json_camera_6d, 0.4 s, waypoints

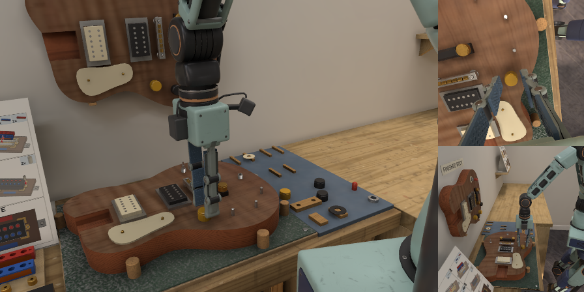R -25 97 637, 4 93 36, 48 30 -82, 36. Base. Camera 412, -5 -93 -36
{"arm": {"position": [-0.025, 0.097, 0.637], "rotation": [0.877, -0.208, 0.433, 0.479, 0.302, -0.824], "gripper": 0.036}, "base": [0.000, 0.000, 0.000]}

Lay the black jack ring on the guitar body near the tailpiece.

{"arm": {"position": [0.050, 0.071, 0.646], "rotation": [0.626, -0.306, 0.718, 0.779, 0.193, -0.597], "gripper": 0.044}, "base": [0.000, 0.000, 0.000]}
